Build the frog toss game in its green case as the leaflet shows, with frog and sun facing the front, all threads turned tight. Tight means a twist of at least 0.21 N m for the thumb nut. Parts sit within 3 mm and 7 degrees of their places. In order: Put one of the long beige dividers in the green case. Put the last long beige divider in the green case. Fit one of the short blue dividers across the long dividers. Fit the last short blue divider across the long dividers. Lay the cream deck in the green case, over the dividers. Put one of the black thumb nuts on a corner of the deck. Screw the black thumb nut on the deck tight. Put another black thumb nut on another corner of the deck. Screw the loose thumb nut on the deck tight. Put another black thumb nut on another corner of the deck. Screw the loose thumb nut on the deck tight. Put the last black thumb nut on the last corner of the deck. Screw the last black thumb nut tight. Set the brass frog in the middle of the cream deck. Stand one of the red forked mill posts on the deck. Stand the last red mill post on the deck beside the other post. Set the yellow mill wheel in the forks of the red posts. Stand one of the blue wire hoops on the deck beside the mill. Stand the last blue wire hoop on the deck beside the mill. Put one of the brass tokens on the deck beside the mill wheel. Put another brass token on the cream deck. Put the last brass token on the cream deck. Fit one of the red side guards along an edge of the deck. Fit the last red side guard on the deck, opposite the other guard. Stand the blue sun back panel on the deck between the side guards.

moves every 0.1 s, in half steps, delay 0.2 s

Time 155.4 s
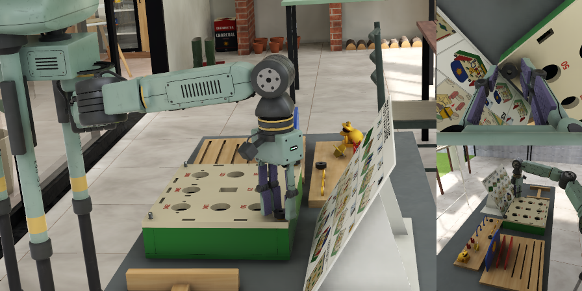C516 R519624564500600499436500577038e436576599

hold
hold
R498484501502496499500
R501468502500492500504
R503462507500480500500
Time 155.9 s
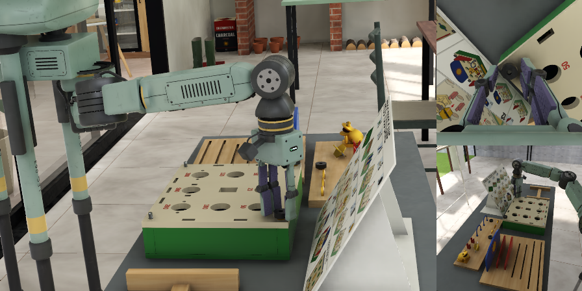C516 R519624564500600500436500577038e436576599

R508472514500470500500
R515482524500464500500
R522488534500462500500
R529492548500462500500
